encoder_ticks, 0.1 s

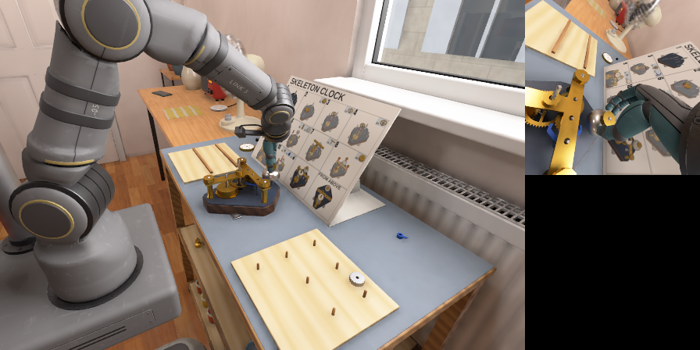R joints 24 18 31 110 33 36 -78, 481 122 90, 0 -1 -100, 53 85 -1, 29, tips 13 18 105, 20 60 105, 5 60 105. Torso joints 450. Base. Camera 154 -435 428, 41 76 -50, 88 -47 1
2316,2255,2403,3297,2428,2459,1166,29,13,18,105,20,60,105,5,60,105,450,0,0,2048

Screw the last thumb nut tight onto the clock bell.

2320,2407,2431,3102,2309,2731,933,30,13,18,105,20,60,105,5,60,105,450,0,0,2048
